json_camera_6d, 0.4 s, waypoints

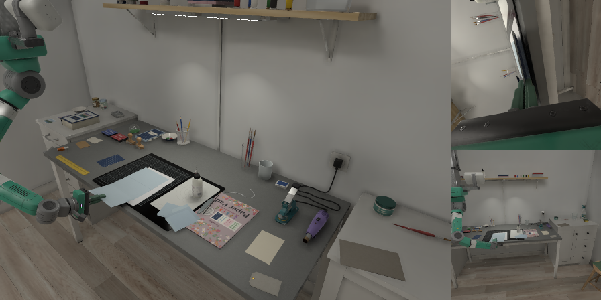R -552 212 1245, 59 -11 80, -19 95 27, 2. Base. Camera 811, 3 -89 -46
{"arm": {"position": [-0.552, 0.212, 1.245], "rotation": [0.789, 0.305, -0.533, -0.186, 0.946, 0.266], "gripper": 0.002}, "base": [0.000, 0.000, 0.000]}

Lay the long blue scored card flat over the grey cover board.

{"arm": {"position": [-0.529, 0.076, 1.202], "rotation": [0.789, 0.306, -0.533, -0.163, 0.940, 0.299], "gripper": 0.000}, "base": [0.000, 0.000, 0.000]}
